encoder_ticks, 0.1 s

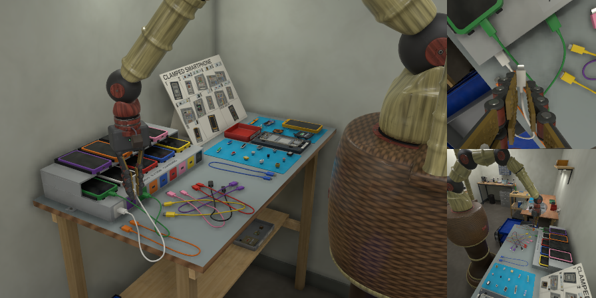R joints -20 44 29 68 1 39 51, 664 229 99, -2 0 -100, -53 -85 1, 11. Torso joints 417. Base. Camera -38 994 662, 45 -80 -40, -87 -50 1
1825,2552,2381,2825,2054,2487,2632,11,417,0,0,2048

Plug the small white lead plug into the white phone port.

1874,2587,2364,2786,2046,2504,2499,0,417,0,0,2048
